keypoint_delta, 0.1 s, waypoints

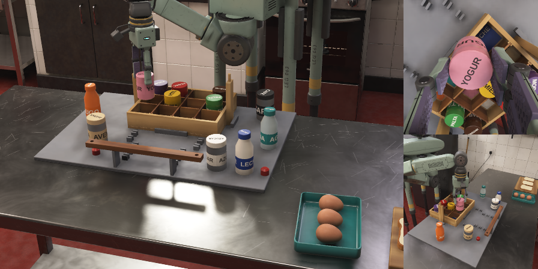R -183 674 1644, -2 100 -1, -39 0 92, 49. Base. Camera 1738, -1 47 88, 100 3 0

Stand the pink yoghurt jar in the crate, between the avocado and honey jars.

R609503547490499506516500494 B500500500
